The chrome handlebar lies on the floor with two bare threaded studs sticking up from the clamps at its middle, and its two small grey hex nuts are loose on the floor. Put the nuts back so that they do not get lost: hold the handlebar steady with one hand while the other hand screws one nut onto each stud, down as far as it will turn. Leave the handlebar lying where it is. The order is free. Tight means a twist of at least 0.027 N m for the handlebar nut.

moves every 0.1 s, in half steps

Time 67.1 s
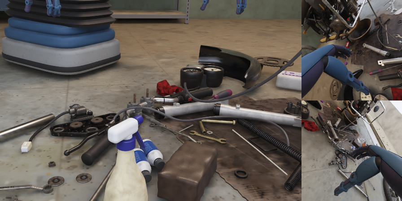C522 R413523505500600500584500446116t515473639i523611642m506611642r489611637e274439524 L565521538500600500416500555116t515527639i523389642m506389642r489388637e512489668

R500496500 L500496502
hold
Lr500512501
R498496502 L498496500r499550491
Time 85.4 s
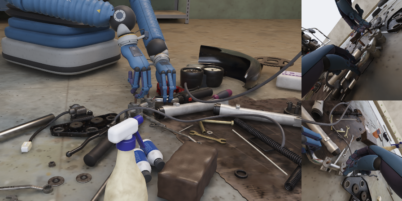C522 R491583486489599509565514425022t515523644i524560642m506560642r491532570e366499529 L518599510511590457478544587019t514477645i523443642m506443642r491465558e480501655

R501492496505398497500
R501492496505406495500
R502494498505412495500
R502492498505420495500e524432425
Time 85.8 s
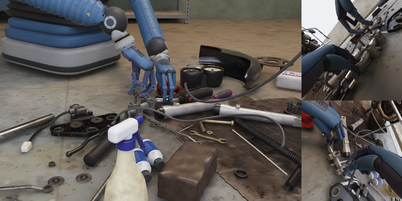C522 R491584485487599502598514484022t515523644i524560642m506560642r491532570e363484510 L517599510511590457478544587019t514477645i523443642m506443642r491465558e481501655

R501492496505426497500
R501490496503426497500
R502492500503426497500
R502492500506426499500
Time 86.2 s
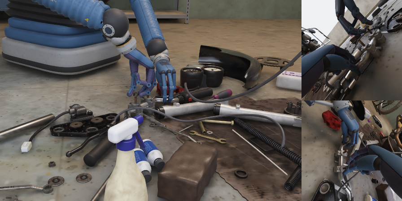C522 R491584485488599497592512538022t515523644i524560642m506560642r491532570e369475501 L517599510511590457478544587019t514477645i523443642m506443642r491465558e481501655

R504492499506420499500
R504490499503412497500
R502492500503404497500
R502492502504396499500
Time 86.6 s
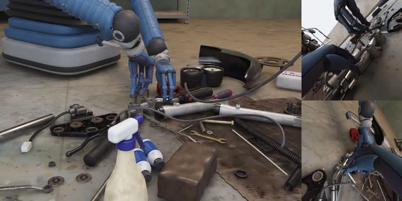C522 R491584485494600493548510587022t515523644i524560642m506560642r491532570e381474501 L518599510511590457478544587019t514477645i523443642m506443642r491465558e481501655

R502492500504390499500
R500492500502388500500e605480509
R500492500502402500500e590478509
R502490498502444502500e559488507
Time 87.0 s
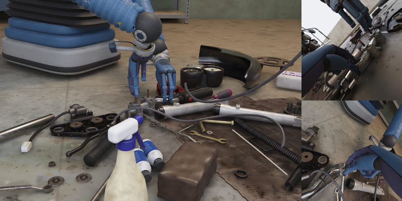C522 R491583485501600493477508597022t515523644i524560642m506560642r491532570e398470501 L518599510511590457478544587019t514477645i523443642m506443642r491465558e480501655

R502492498500482502500e530500508
hold
hold
hold
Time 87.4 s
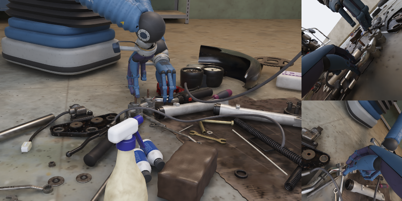C522 R491583484501600493474507596022t515523644i524560642m506560642r491532570e401470501 L518599510511590457478544587019t514477645i523443642m506443642r491465558e480501655

Rt500501500i500499500m500499500
R500494502500504500500t500504500i500496500m500496500
R500496502500510500500t500505500i500495500m500495500
R500496500498518500500t500505500i500495500m500495500
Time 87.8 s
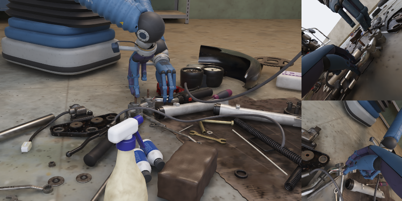C522 R492583485500600493479507597014t515527644i524556642m506556642r491532570e400470501 L517599510511590457478544587019t514477645i523443642m506443642r491465558e480501655

R500496500498534500500t500504500i500495500m500495500
R500494500498554500500t500502500i499498499m500499499
R500496500498582502500t500506500i499497498m500498498r500500497
R500496500497604503500t501509500i499496498m500498498r500500496e426518498
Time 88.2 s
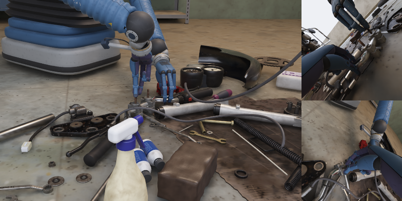C522 R492583484494600492526509596010t514528644i524554642m506552641r491532569e392472501 L517599510511590457478544587019t514477645i523443642m506443642r491465558e481501655

R500498500496610501500t502510500i499495498 Lm500514494
R500496500496606501500t503513500i499495498m500497499r500501496
R500496502498596498500t503514499i498494497m500496498r500501496
R500498502498586498500t503515499
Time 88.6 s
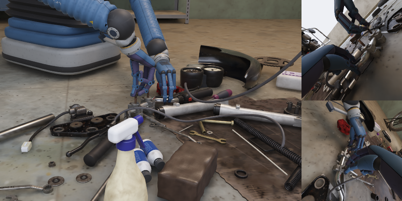C522 R491583484488599496585512552008t513530644i523553641m506552640r491533564e375475500 L518599510511590457478544587019t514477645i523443642m506443642r491465558e481501655

R500496502498580498500r500501497
R501496504498576500500t504515499r500501497e465518516
R501498504498572500500i499494498m499496498r500501497
R501498504496572501500r500501497
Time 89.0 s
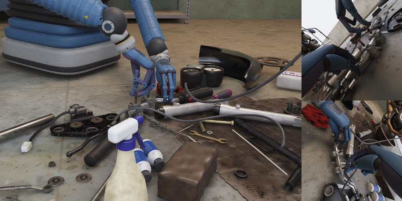C522 R491583484487599503599513499008t514530644i523554641m506552640r491534560e366477503 L518599510511590457478544587019t514476645i523442642m506443642r491465558e481501655

R501496504496574501500
R501498504496578501500r500502498
R501498504496582501500
R503498503497592503500 Lt503469497i498514495m500513494
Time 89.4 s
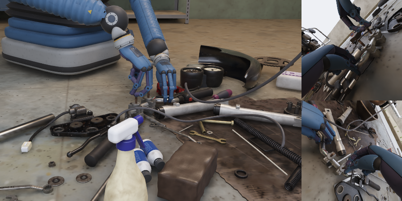C522 R491583484489599509582514444007t514530644i523554642m506551640r491536558e362487513 L518599510511590457478544587019t514476645i523442642m506443642r491465558e481501655

R503498503497608503500
R501498504495618503500
R501498504493620504500e574560602
R500498502495620505500
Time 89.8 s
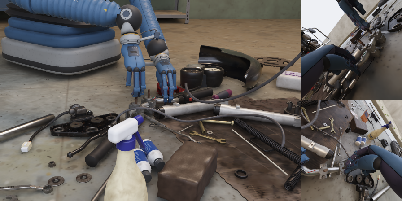C522 R491583484497599513511513401007t514530644i523554642m506550640r491536558e371501534 L518599510511590457477544587019t514476645i523442642m507442642r491465558e480501655

R500496502495620505500 Lt503471497
R500498502495620505500e615520573
R500498502495620505500 Lt503472498i498514495m499513495
R498496502495620507500m500499500 Li498513495
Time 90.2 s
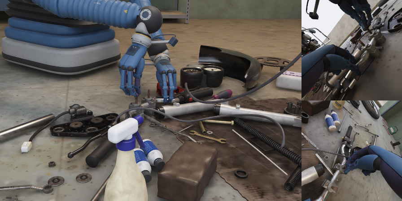C522 R492583484507599510430512429007t514530644i523553642m506550640r491536558e392507550 L518599509511590457477544587019t514476644i523442642m507442643r491465558e480501654

R498496502495620507500e625480538 Lt502474499m499512495
R500496502497620507500 Lt502475498
R498496502497620507500
R499498504497592507500 Lt502473497i498514494m499513494
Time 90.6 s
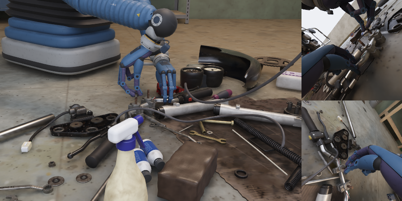C522 R492583484509600501401509507007t514530644i523554642m506550640r491536558e416502557 L518599509511590457478544587019t515476645i523442642m506442643r491465558e480501654

R499496506499546504500
R499496504 Lt502474498
hold
Lt502475499i498513495m500512495
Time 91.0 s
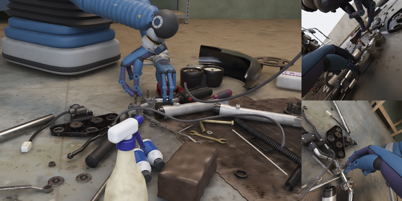C522 R492583485508600500402508519007t514530644i524554642m506550640r491536558e421500558 L518599509511590457478544587019t515476644i523442642m506442642r491465558e480501654

Lt502476499
Rt503510500i499495498
R498496500500496500500t501503500i500498499m500499500 Lt502475498
R500496500500488500500t500499500i500501500m500501500 Lt501473498m499513495
R500496500502466500500
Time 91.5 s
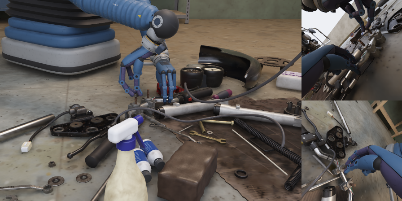C522 R492583484508600500402508515009t514529644i524554642m506550640r491536558e420500558 L518599509511590457478544587019t515476645i524442642m506442643r491465558e480501654

R500496500502442500500i500501500m500502500e458514485
R498496500502414500500t500499500i500501500m500502500
R500496498503392497500t500497500i500503500m500503500
R502496500503380497500t500494500i500505500m500506501r500498504
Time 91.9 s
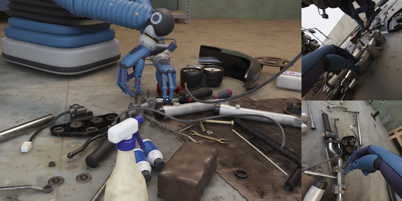C522 R491583484507600507410509458013t514527644i524557642m506553640r491536558e406505554 L518599509511590457478544587019t514475645i524442642m506442643r491465558e480501655

R502496500503378497500t500494500m500506501r500498506e390510455
R500496502503380497500m501505501r500498506
R500494500503380495500t500499500m501503501r500499507e391490434
R502496502503380495500r500498506
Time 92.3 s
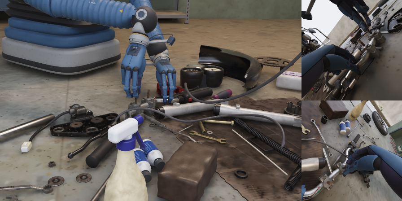C522 R491583485499599512476511404023t514522644i524561642m506559641r491533565e383505543 L518599509511590457478544587019t514475645i524442642m506442643r491465558e480501654

R502496502505378495500r500498505e408466418
R502494502505378495500
R500494500505382495500e439440403
R502494502505390495500r500500501
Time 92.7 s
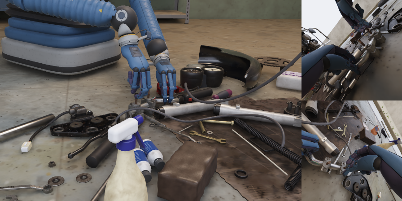C522 R491584485490599510560514421023t514522644i524561642m507560642r491531570e366496525 L518599509511590457478544587019t514475645i524442642m506442643r491465558e480501654

R502492500505398495500
R500494500503408495500
R500492498503420495500
R502494500505426497500e526438433
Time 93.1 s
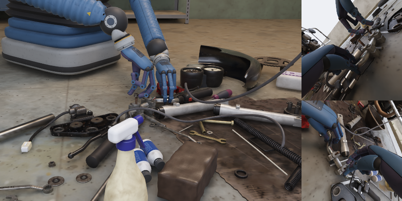C522 R491584485487599503596513477023t514522644i524561642m507560642r491531571e363483508 L518599509511590457478544587019t514475645i523442642m506442643r491465558e480501654

R502492498503428497500
R501492496503428497500
R502492502504426499500
R502492500504426499500
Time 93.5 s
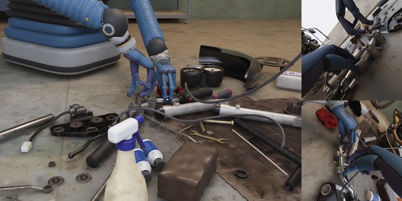C522 R491584485487599498595513530023t514522644i524561642m507560642r491531571e370474499 L518599509511590457478544587019t514475645i523442642m506442643r491465558e480501655

R502492502503420497500
R500494502503414497500
R500494502504404499500
R500494502504392499500
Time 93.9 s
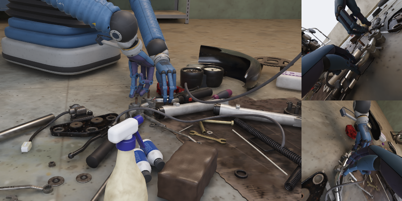C522 R491584485492599493558510581023t514522644i524561642m507560642r491531571e381473500 L518599509511590457478544587019t514475645i523442642m506442643r491465558e480501655

R500492502504384499500e607486511
R500492500502382500500e609480511
R502492500502398500500e593482512
R502494500502444502500t500501500
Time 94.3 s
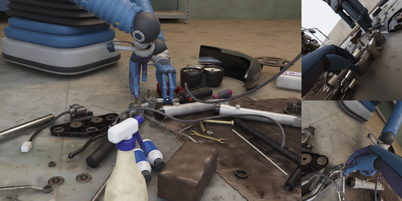C522 R491583485501600492481508598024t515522644i524561642m507560642r491531571e399469500 L518599509511590457478544587019t514475645i523442642m506442643r491465558e480501654

R500494500500482502500t500501500
hold
L498496500
hold
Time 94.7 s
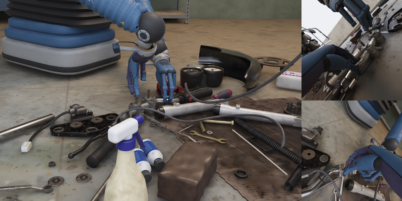C522 R491583485501600493473507596024t515522644i524561642m507560642r491531571e401469501 L518599509511590457477544587019t514475645i523442642m506442643r491465558e480501655

R500496502m500499500
R500496502498502500500t499500500i500496500m500496500
R500496502498504500500t499500500m500495500
R500496500500510500500i500496500m500495500
